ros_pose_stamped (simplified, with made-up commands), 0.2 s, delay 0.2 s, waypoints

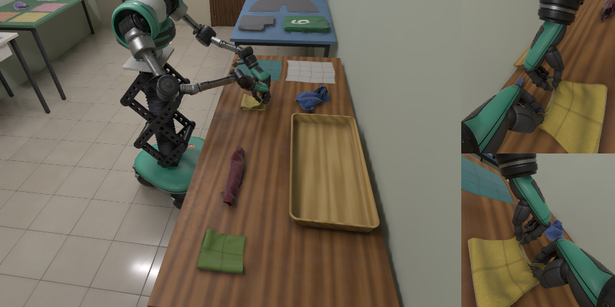R 574 -120 825, 12 9 -99, 78 61 15, 0, tips 16 44 122, 21 58 125, 4 57 125, -13 54 121, -27 56 109. L 573 -37 824, 11 -9 -99, -78 61 -14, 0, tips 14 -42 124, 21 -54 126, 3 -53 125, -12 -47 122, -27 -49 109. Base. Camera 644 -1498 1680, -13 74 -66, 99 14 -3
right_pose: {position: {x: 0.5740, y: -0.1202, z: 0.8254}, orientation: {x: 0.434, y: 0.898, z: 0.065, w: 0.033}}
right_gripper: {position: 0.0000}
right_thumb: {thumb_x: 0.0163, thumb_y: 0.0440, thumb_z: 0.1216}
right_index: {index_x: 0.0207, index_y: 0.0577, index_z: 0.1250}
right_middle: {middle_x: 0.0040, middle_y: 0.0573, middle_z: 0.1245}
right_ring: {ring_x: -0.0129, ring_y: 0.0539, ring_z: 0.1211}
right_little: {little_x: -0.0274, little_y: 0.0557, little_z: 0.1092}
left_pose: {position: {x: 0.5728, y: -0.0373, z: 0.8244}, orientation: {x: -0.437, y: 0.897, z: -0.064, w: 0.030}}
left_gripper: {position: 0.0000}
left_thumb: {thumb_x: 0.0144, thumb_y: -0.0423, thumb_z: 0.1235}
left_index: {index_x: 0.0206, index_y: -0.0541, index_z: 0.1261}
left_middle: {middle_x: 0.0034, middle_y: -0.0532, middle_z: 0.1252}
left_ring: {ring_x: -0.0125, ring_y: -0.0471, ring_z: 0.1216}
left_little: {little_x: -0.0275, little_y: -0.0492, little_z: 0.1093}
base: {forward: 0.0000, left: 0.0000, turn_left: 0.000}

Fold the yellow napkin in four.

right_pose: {position: {x: 0.5778, y: -0.1208, z: 0.8198}, orientation: {x: 0.435, y: 0.898, z: 0.065, w: 0.035}}
right_thumb: {thumb_x: 0.0164, thumb_y: 0.0467, thumb_z: 0.1207}
right_index: {index_x: 0.0204, index_y: 0.0534, index_z: 0.1236}
right_middle: {middle_x: 0.0041, middle_y: 0.0565, middle_z: 0.1239}
right_little: {little_x: -0.0273, little_y: 0.0557, little_z: 0.1092}
left_pose: {position: {x: 0.5769, y: -0.0378, z: 0.8189}, orientation: {x: -0.437, y: 0.897, z: -0.064, w: 0.030}}
left_thumb: {thumb_x: 0.0159, thumb_y: -0.0500, thumb_z: 0.1212}
left_index: {index_x: 0.0206, index_y: -0.0477, index_z: 0.1232}
left_middle: {middle_x: 0.0038, middle_y: -0.0510, middle_z: 0.1242}
left_ring: {ring_x: -0.0125, ring_y: -0.0470, ring_z: 0.1217}
left_little: {little_x: -0.0273, little_y: -0.0494, little_z: 0.1093}
base: {forward: -0.0001, left: -0.0004, turn_left: 0.000}
